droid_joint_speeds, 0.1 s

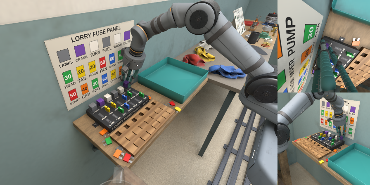R joints 15 -22 49 71 -15 49 26, 758 24 74, 31 1 -95, -46 -88 -16, 33. Torso joints 726. Base. Camera 265 519 542, 50 -62 -61, -76 -65 3

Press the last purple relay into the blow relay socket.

[0.01, -0.01, 0.01, 0.04, 0.01, -0.05, 0.02, 0.81, 0.000, 0.000, 0.000, 0.00]
